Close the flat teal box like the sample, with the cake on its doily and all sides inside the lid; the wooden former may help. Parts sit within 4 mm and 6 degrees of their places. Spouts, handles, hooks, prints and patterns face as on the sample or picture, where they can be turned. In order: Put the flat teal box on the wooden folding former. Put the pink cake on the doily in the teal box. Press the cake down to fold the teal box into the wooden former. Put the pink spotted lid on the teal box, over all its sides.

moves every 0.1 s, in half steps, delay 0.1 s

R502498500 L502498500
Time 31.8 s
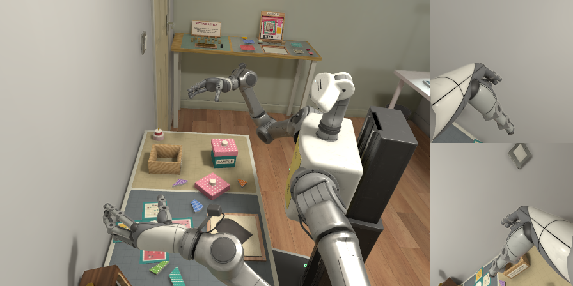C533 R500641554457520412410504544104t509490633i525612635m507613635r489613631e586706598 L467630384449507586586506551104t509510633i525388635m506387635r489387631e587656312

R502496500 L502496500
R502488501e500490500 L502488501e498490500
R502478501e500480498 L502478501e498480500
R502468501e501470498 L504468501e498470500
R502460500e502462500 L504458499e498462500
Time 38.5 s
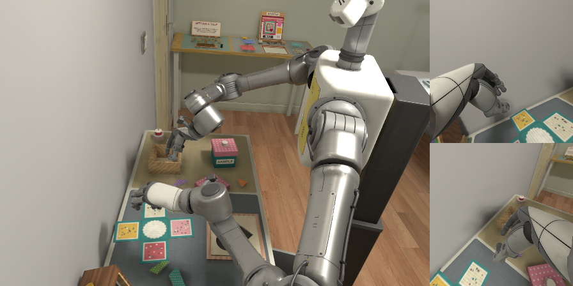C533 R471676482459587472470517594010t517532622i518569624m507547580r489544572e521630551 L466670423455583532587549494026t515470634i525428636m506428635r489428631e547633328

R476578438512516481500e459466386 L503584538469506501500
R478576444510514483500e470468386 L503578536473504500500
R482570451509512485500e482474393 L503570530478504501500
R489556472504506491500e492488426 L502554518
R498538490501502496500e502502465 L503536505496502501500
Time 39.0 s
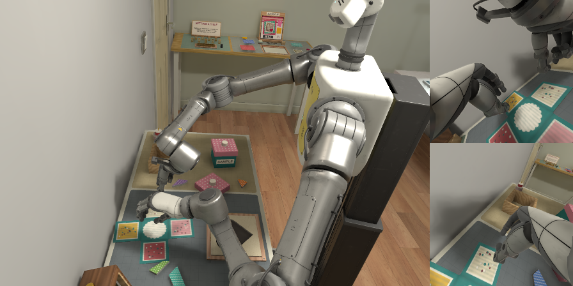C533 R465697467470594486485510598010t517532622i518570624m507547580r489544572e514623523 L466693431454588512586547479026t515470634i525428636m506428635r489428631e542647339

R502520501 L504518501
hold
hold
hold
hold
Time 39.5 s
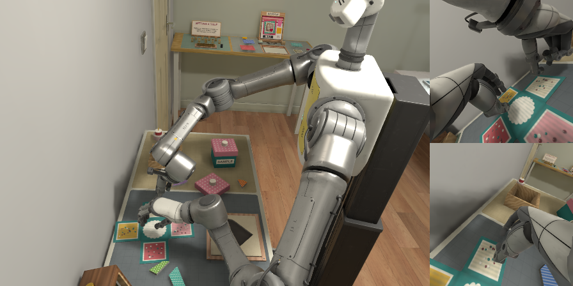C533 R464701466471595486486510598010t517532622i518570624m507547580r489544572e514624522 L466696431454588512585547478026t515470634i525428636m506428635r489428631e543648339

hold
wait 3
R502496501 L503496503
hold
hold
hold
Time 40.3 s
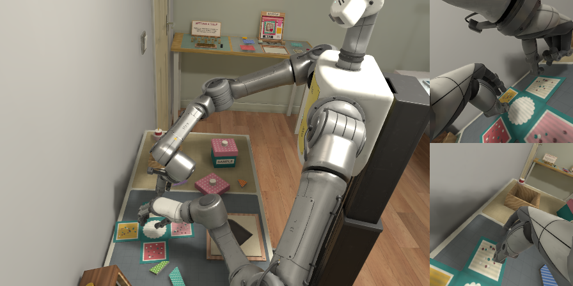C533 R464701466471595486486510598010t517532622i518570624m507547580r489544572e514624522 L466696431454588512585547478026t515470634i525428636m506428635r489428631e543648339

R498512500 L498512499
R493526498 L493528498500498498500
R491530498 L491532498
R492526500 L491528498
R496520501 L496520499
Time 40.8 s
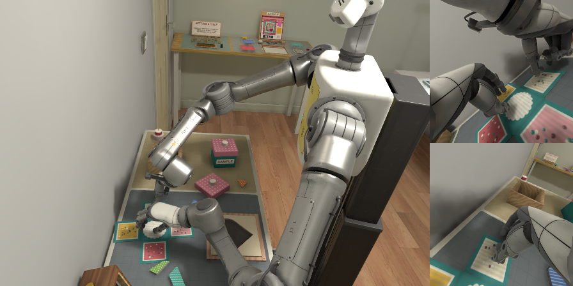C533 R462708466471595486486510598010t517532622i518570624m507547580r489544572e516627519 L464703430455589511586546479026t515470634i525428636m506428635r489428631e544651341

R500512500 L500512502
R502504501 L502506501
R502500501498500500500
R502500501i499501500 Lt499504500
hold
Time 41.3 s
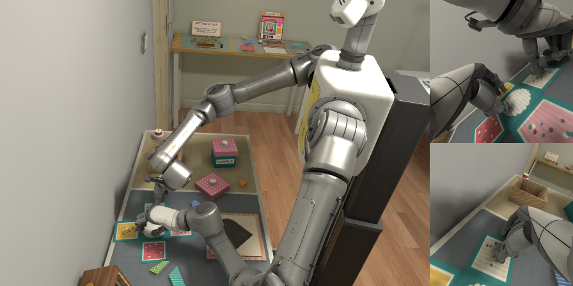C533 R462709466471595485486511598010t517532622i518569623m507547580r489544572e516627518 L464704430455589511586546479023t516467634i525428636m506428635r489428631e544652342

R502500500 Lt499505501
R503500495 Lt499506501
R504500491
R503500489 Lt499507502
R504498491
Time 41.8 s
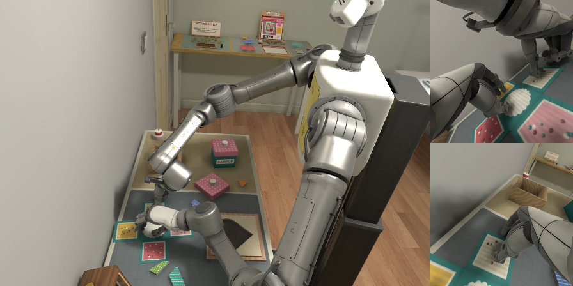C533 R462709464471595486486511598011t517532622i518570623m507547580r489544572e516628516 L463704430455589511586546479023t516468633i525428636m506428635r489428631e544652342

R502492493i499501501 Lt499508502
R503484497
R501474498492500500500i500498500 Lt498509501
R501468498483500498500
R503464495476500496500
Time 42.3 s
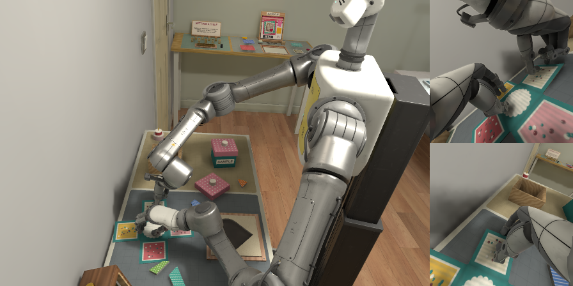C533 R462705463471594480486517598012t517532622i517573625m507547580r489544572e515626520 L463704430455589511586546479024t515469634i525428636m506428635r489428631e544652342

R502462493470500495500i500496499 Lt498509502
R503462489468500496500i501495498 Lt498509502
R504464484468500496500i501494498
R505470480468498496500i501493498 Lt498510501
R504474476466498496500e513522536
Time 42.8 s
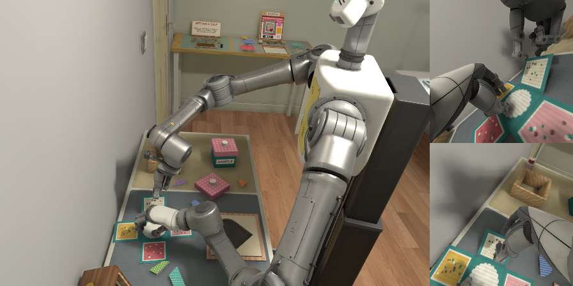C533 R463694459475586455487543589011t517532622i518571623m507547580r489544572e515625534 L463704430455589511586546478025t515470634i525428636m506428635r489428631e544651341

R506480474466500496500i500495499
R506488474468500496500
R505492472476500496500i499501502
R505498470485500498500i499503503
R507506469i498505504 Lt498510501
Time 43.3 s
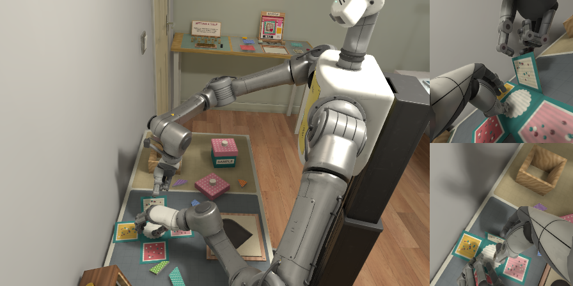C533 R464690451478573436489564576009t517532622i519566622m507547580r489544572e518630538 L463704430455589511586546478025t515470634i525428636m506428635r489428631e544651341

R506510474i499504501
R505506486
Ri500502500
hold
hold
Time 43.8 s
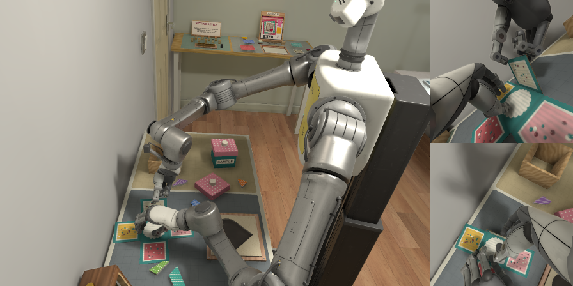C533 R465691447478573435489564576011t517532622i518570624m507547580r489544572e518630535 L463704430455589511586546478026t515470634i525428636m506428635r489428631e544651342

Lt498510502
R500500502t500501500i500498500
R501506512t501504500i501495500
R499514521
R498514527t501504500i501495500 Lt498511501
R498510527t501504500i500495500
